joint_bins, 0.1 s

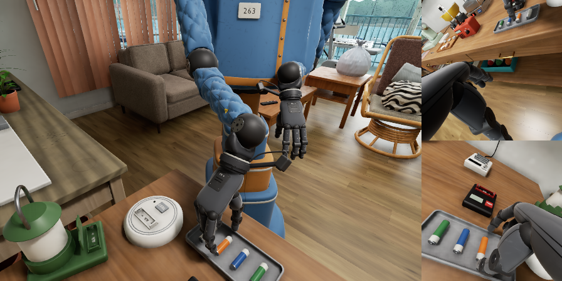R joints 31 -9 -16 53 -36 -65 84, 593 -156 43, 14 10 -99, 61 -79 0, 35, tips 17 11 124, 27 81 125, 6 44 75, -13 40 67. L joints -19 1 -35 117 -31 -68 34, 296 62 75, 0 0 -100, -100 0 0, 96, tips 17 13 122, 29 -106 123, 6 -107 125, -18 -107 121. Torso joints 476. Camera 897 -202 456, -85 5 -52, 5 100 2

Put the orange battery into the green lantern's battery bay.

130 129 125 122 129 131 133 93 128 128 128 128 128 128 128 128 128 128 128 128 128 128 128 127 128 128 128 255 128 128 128 128 128 128 128 128 128 128 128 128 129
